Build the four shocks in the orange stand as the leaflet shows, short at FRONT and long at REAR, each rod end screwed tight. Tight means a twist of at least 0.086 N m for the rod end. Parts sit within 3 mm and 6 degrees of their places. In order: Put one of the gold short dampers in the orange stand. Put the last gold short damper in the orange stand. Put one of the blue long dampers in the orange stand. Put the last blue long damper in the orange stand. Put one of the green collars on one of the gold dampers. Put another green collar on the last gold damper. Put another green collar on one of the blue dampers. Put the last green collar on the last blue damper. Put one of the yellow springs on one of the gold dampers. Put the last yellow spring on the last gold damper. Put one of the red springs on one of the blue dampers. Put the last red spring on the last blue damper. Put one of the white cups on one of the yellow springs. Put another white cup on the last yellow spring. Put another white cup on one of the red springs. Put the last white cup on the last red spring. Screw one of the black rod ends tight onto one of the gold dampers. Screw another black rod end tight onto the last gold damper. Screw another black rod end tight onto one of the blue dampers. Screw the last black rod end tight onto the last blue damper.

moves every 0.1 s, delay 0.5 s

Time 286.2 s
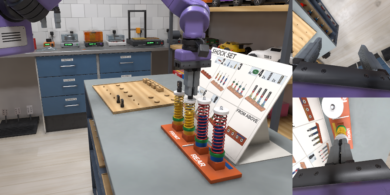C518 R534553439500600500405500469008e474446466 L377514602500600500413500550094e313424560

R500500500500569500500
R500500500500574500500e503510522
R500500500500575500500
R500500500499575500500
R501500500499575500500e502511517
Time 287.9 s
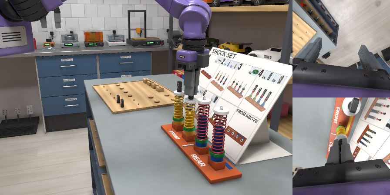C518 R534553439500600501586500551008e476456483 L377514603500600500413500550094e313424560

R500500499499500500524
hold
hold
hold
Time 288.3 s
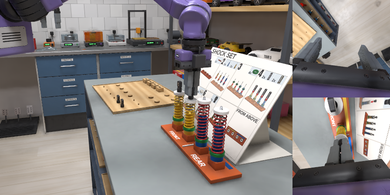C518 R534553439500600501595500531008e476457483 L377514603500600500413500550094e313425560

hold
hold
R499500500500496500500
R499500500500475500500
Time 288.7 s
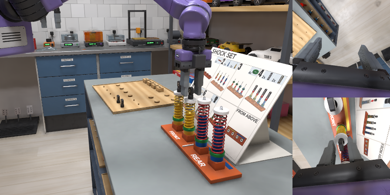C518 R534553439500600500595500531032e476457484 L377514602500600500413500550094e313425560

R500500500500451500500e499495496
R500499500500433500500
R500499499500427500500e499493493
R500499500500425500500
R500500500500425500500e499492491
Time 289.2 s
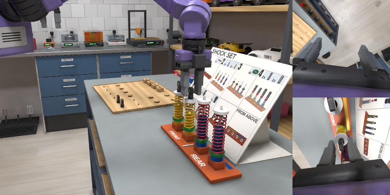C518 R534553439500600500594501533032e476457484 L377514602500600500413500550094e313425560

R500500500500425500500
R499500500500425500500e499491488
R500500500500425500500
R500500500500425500500e498491486
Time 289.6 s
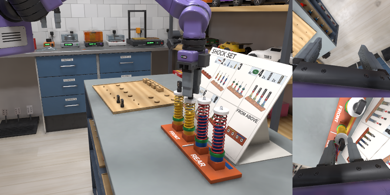C518 R534553439500600500545501589032e476455481 L377514602500600500413500550094e313424560

R500500500500425500500
R499500500500425500500
R500499500500425500500e497490482
R500500500500430500500
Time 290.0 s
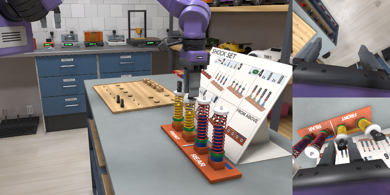C518 R534553439500600500458500591032e475451477 L377514602500600500413500550094e313424560

R500500501500450500500
R500500501500474500468
hold
hold
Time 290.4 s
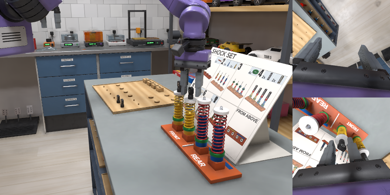C518 R534553439500600500403500524032e475448470 L377514602500600500413500550094e313425560

hold
hold
hold
R500499500500525499500
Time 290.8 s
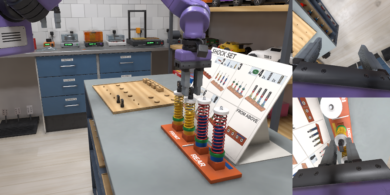C518 R534553439500600500405500469009e474446467 L377514602500600500413500550094e313425560

R500500500500550499500e502506516
R500500500500569500500
R500500500500574500500
R500500500500575500500e502511520
R500500499500575500500
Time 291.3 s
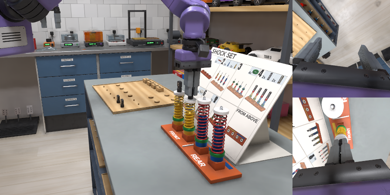C518 R534553439500600500403500475008e474447467 L377514602500600500413500550094e313424560

R500500499500575500500
R500500500499574500500e502511516
R500500500499575500500
R500500499499575500500
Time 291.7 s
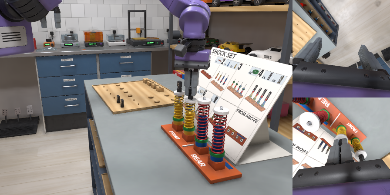C518 R534553439500600500417500556008e475450474 L377514602500600500413500550094e313424560

R500500499499575500500e501510512
R500500499499572500500
R500500499499558500500
R500500499499542500500
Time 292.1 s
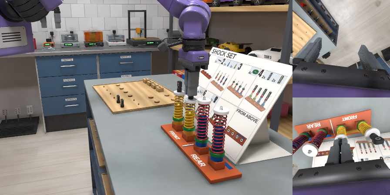C518 R534553439500600500491500600008e476453479 L377514602500600500413500550094e313424560

R500500499499531500500e500505506
R500500499499526500500
R500500499499525500500
R500500499499523500500
